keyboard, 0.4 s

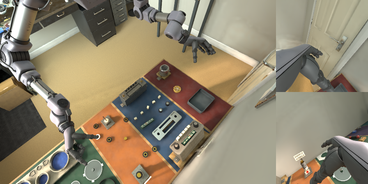R -255 625 78, 87 41 -27, -19 -24 -95, 71, tips 15 -12 123, 26 104 124, 5 43 75, -11 40 66, -27 37 59. L 316 587 541, 38 58 -72, -89 1 -46, 96, tips 15 12 123, 26 -105 124, 5 -106 125, -16 -106 122, -40 -102 103. Base. Camera 778, -7 87 49, 100 8 0

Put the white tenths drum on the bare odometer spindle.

R> d11 f22 w36 i7 q20 j12
